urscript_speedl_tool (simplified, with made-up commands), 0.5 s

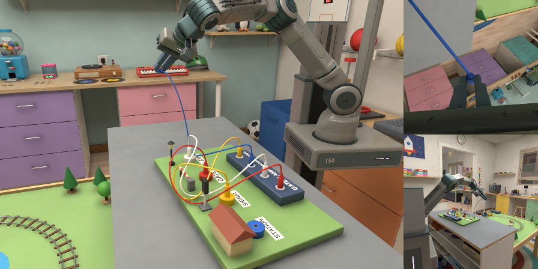R -128 132 899, -60 69 41, -79 -45 -41, 11. Base. Camera 1187, 0 37 93, 100 0 0

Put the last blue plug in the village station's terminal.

speedl(in_tool([-0.017, -0.004, -0.267, -0.21, 0.33, 0.67]), a=5)
rq_move(254)
set_base([0.000, 0.000, 0.000])
